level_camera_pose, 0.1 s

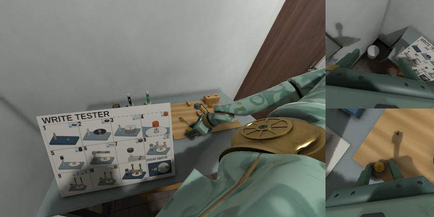R 147 472 372, -46 84 28, 53 0 85, 50. L -464 91 -159, -39 73 56, 78 -5 62, 110. Base. Head -43 41. Camera 500, 0 65 76, 100 0 0
R537618343454584528553500585050 L384523210461573556578495562110 B500500500 E500500

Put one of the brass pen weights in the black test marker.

R537618343454584528553500585012
